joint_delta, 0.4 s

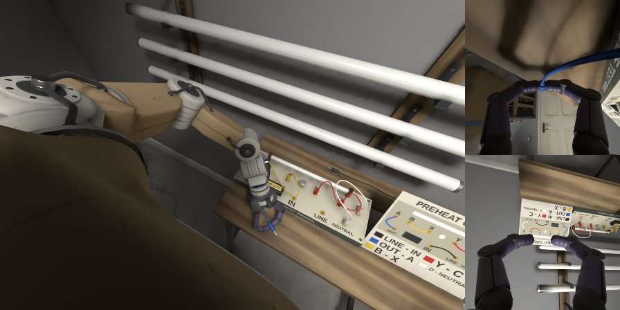R joints -17 65 22 139 -69 -22 5, 344 -350 1011, 58 27 -77, -42 91 0, 25, tips 0 -21 130, 0 21 131. L joints 56 32 -102 81 -37 8 -61, 301 113 776, -14 -57 -81, 97 -23 -1, 7, tips 0 12 128, 0 -12 130. Torso joints 586. Base. Head 46 53. Camera 67 52 1448, 42 44 -80, 72 -69 0

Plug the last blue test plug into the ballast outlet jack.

R499500501500500500500501i500500500 L507630597550457589696493t500492496i500516490 B500500500
